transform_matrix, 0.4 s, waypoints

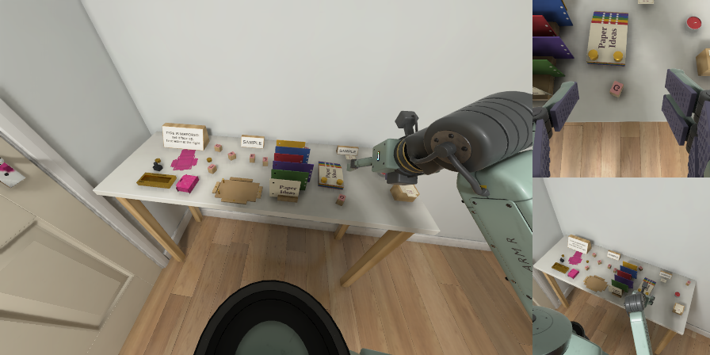R 579 -231 207, 62 -5 -78, -8 -100 0, 82. Base. Camera 237 6 504, 70 5 -71, 7 -100 0
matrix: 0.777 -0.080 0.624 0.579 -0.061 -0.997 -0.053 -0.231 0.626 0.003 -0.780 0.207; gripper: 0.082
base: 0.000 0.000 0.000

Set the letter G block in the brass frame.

matrix: 0.691 -0.504 0.518 0.596 -0.403 -0.864 -0.303 -0.225 0.600 0.001 -0.800 0.184; gripper: 0.048
